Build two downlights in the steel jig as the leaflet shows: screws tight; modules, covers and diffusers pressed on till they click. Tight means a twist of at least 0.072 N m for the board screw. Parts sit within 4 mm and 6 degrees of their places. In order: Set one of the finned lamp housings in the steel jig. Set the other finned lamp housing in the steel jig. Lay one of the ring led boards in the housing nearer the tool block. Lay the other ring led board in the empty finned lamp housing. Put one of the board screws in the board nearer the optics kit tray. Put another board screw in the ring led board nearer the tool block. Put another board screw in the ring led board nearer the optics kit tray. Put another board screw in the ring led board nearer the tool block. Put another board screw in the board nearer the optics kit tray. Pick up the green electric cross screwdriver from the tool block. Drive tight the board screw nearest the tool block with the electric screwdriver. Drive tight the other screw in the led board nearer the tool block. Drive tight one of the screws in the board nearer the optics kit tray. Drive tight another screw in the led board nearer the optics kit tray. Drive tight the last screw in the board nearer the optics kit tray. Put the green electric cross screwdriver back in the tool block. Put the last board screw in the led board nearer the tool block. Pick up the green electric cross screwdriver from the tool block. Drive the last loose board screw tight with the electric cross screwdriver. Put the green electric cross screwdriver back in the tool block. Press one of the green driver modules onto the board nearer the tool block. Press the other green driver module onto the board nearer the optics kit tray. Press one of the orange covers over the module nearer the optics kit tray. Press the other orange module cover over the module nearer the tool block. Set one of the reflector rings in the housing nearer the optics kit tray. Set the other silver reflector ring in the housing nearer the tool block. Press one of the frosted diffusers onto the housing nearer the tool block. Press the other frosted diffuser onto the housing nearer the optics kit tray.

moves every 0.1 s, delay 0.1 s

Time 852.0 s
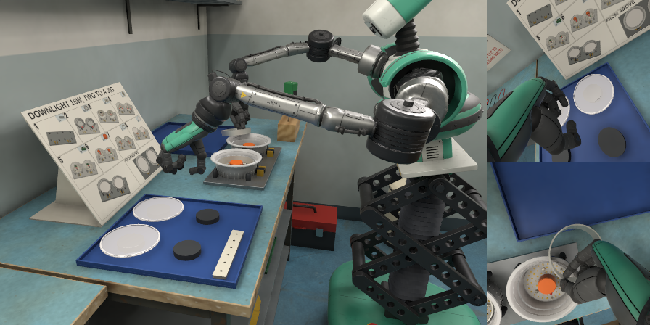C521 R499591568532567433470575560000t515539623i517555623m507543571r490540563l479539557e571522613 L465580439500600500600500493014t517474606i518432608m506456574r490460566l479461559e567545405

Rt500496501m500500501r500500501l500500501
Rt500501499
Rt500508499i500497500
Rt500508499i501495500
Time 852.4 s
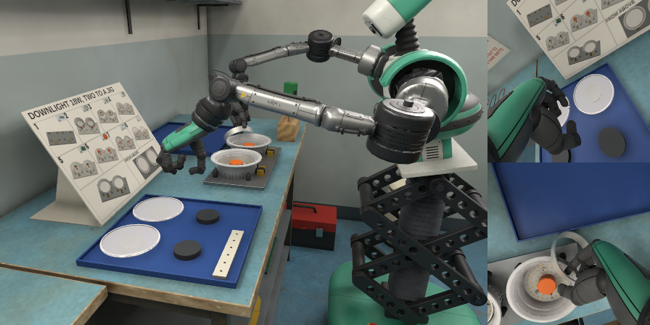C521 R499591568532567433470575560009t515529625i515562625m507543574r490540566l478539559e571522613 L465580439500600500600500493014t517474606i518432608m506456574r490460566l479461559e567545405

Rt500505500i501495500
Rt500504500i501494500
Rt500503500i501495500
Rt500504500i501494500
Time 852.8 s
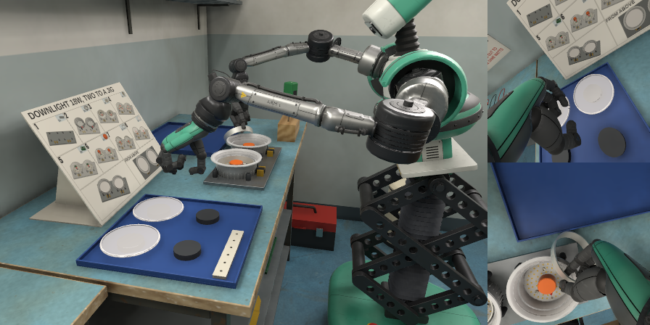C521 R499591568532567433470575560000t515537624i516556626m507543574r490540566l479539560e571522613 L465580439500600500600500493014t517474606i518432608m506456574r490460566l479461559e567545405

Rt499504500
Rt500501500i500498499
Rt501507498i501492497m500500499r500500499l500500499
Rt502513494i502486494m500500497r500500497l501500497
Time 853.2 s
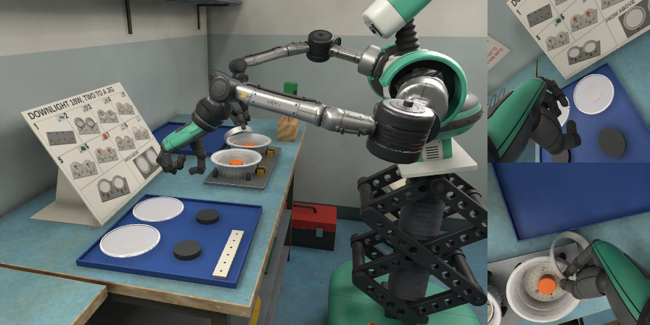C521 R499591568532567433470575560000t515538625i517554626m507543574r490540566l479539560e571522613 L465580439500600500600500493014t517474606i518432608m506456574r490460566l479461559e567545405

Rt502519492i502485493
Rt502520492i502487494m500500497r500500497
R500498500i502489495m500500497r500500497l501501497
R500497500t502519493m500500497
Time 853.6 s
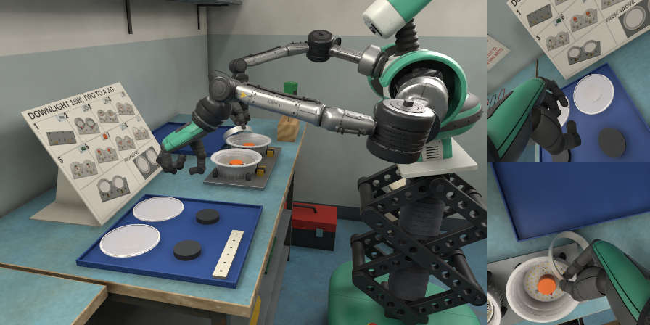C521 R499591568532567433470575560000t515538624i517550625m507543571r490540563l479539557e571522613 L465580439500600500600500493014t517474606i518432608m506456574r490460566l479461559e567545405

R500496501i503486493m500500497r500500497
R500495501i503484493m500500497r500500497l500500498
R500494501
R500493501m500500497r500501497l500500498
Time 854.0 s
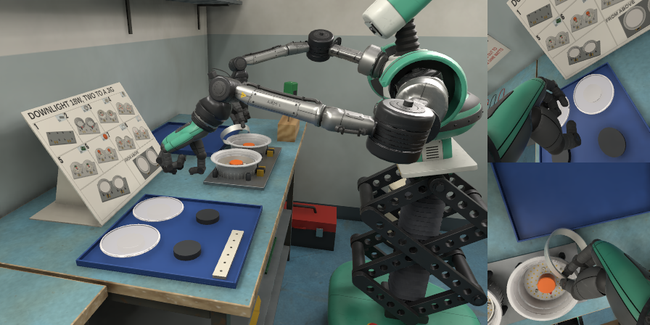C521 R499589569532567433470575560000t515540624i520552625m507544567r490540559l479540554e571522613 L465580439500600500600500493014t517474606i518432608m506456574r490460566l479461559e567545405

R499492502
R499492502
R500495501t504515494m500501498r499501499l500501499
hold
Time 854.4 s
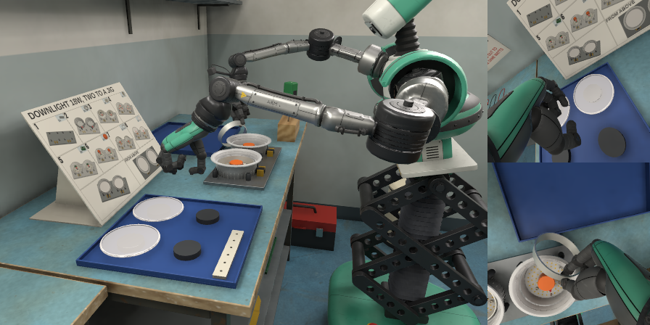C521 R498586569532567433470575560000t514541623i520552625m507544565r491541557l479540552e571521613 L465580439500600500600500493014t517474606i518432608m506456574r490460566l479461559e567545405

hold
Rt504515494m500501499r500502499l500501499
R500498501
R498493503
R496487506t505515494
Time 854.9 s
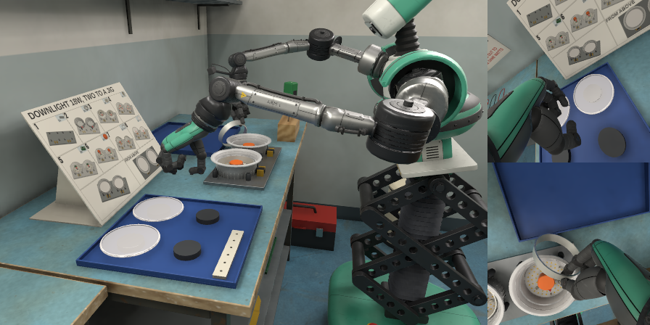C521 R498586570532567433470575560000t515541623i520552626m507545563r490543556l478542551e571521613 L465580439500600500600500493014t517474606i518432608m506456574r490460566l479461559e567545405

R493482509501500501500e500493495
R490480511502499502500e498491491
R485483514505498504500e495494488
R482491515508496505500t506515494
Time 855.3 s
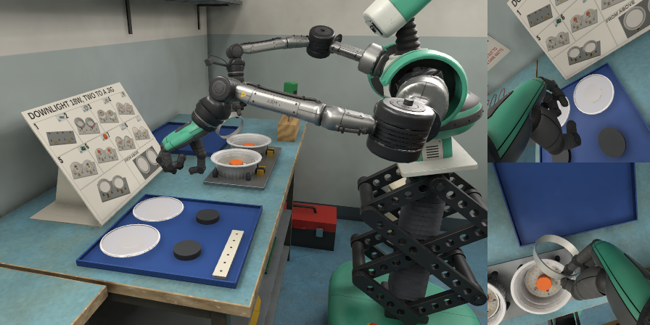C521 R494578574531569434468573561000t515541623i520552626m507545563r490543556l478542551e571518611 L465580439500600500600500493014t517474606i518432608m506456574r490460566l479461559e567544405

R480497516509495506500
R480498515510496507500
R481500515510496508500
R483501513510495508500
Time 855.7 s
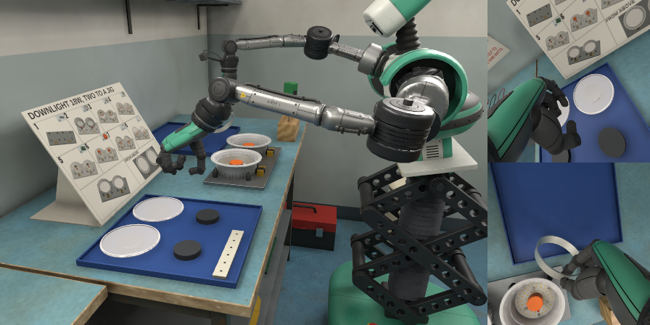C521 R487577580529578444460563567000t516541624i520552626m507545563r490543556l478542551e568519605 L465581439500600500600500493014t517474606i518432608m506456574r490460566l479461559e567544405

R485504511510495507500
R487506509511496507500
R490508508511496507500t507515494i500483492
R491508506510495508500e502500505
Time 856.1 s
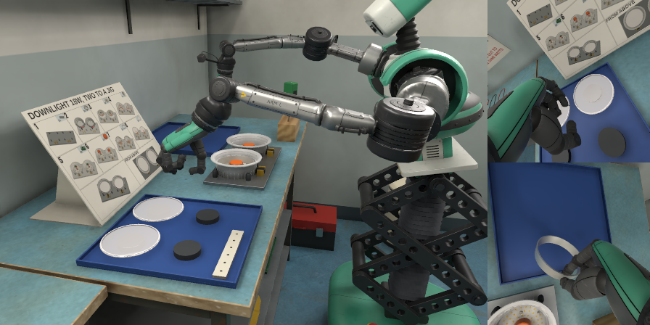C521 R479580586523589460448546572000t516541624i520552626m507545563r490543556l478542551e566520601 L465580439500600500600500493014t517474606i518432608m506456574r490460566l479461559e567544405

R493510506510495508500i501484493
R493512505510496507500i503485494
R493510505510496507500
R494511504510495508500e501503506
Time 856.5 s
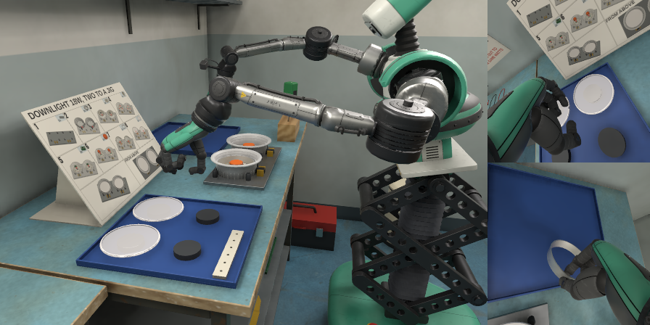C521 R476585589516595475439530573000t518541624i518553626m507545563r490543556l478542551e567519603 L465580439500600500600500493014t517474606i518432608m506456574r490460566l479461559e567545405

R494512505511495508500t503515494i501483492
R494513506510496507500
R495512505510496506500e500507504
R495510504509496506500t503515494i496482491e500506504
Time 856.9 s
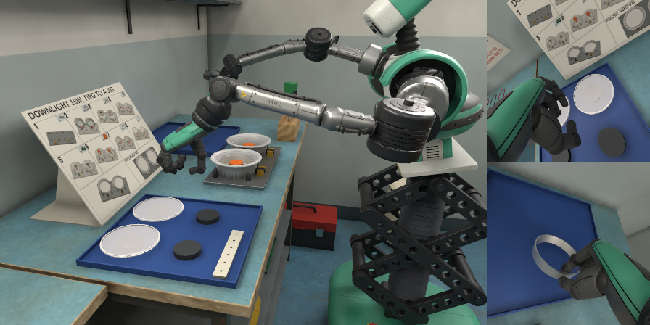C521 R473590592507599490431512572000t519541624i526551625m507545563r490543556l478542551e567520604 L465580439500600500600500493014t517474606i518432608m506456574r490460566l479461559e567544405

R496508503507497506500e501504504
R497506503505498504500t507514494
R499503502503499502500t511515494i502486494
R499501500
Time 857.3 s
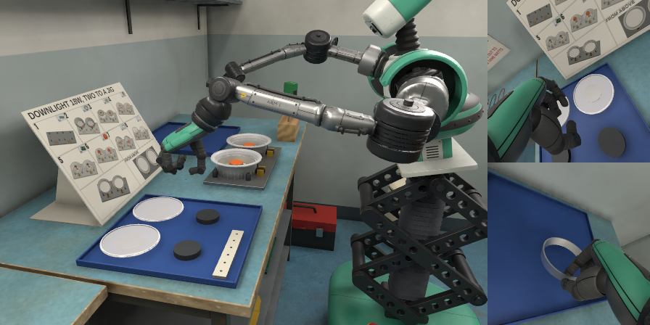C521 R471593593501600500428501569000t514540624i517551625m507545563r490543556l478542551e567522605 L465580439500600500600500493014t517474606i518432608m506456574r490460566l479461559e567544405

hold
Rt508516494i500484493
R501501500
R501505500
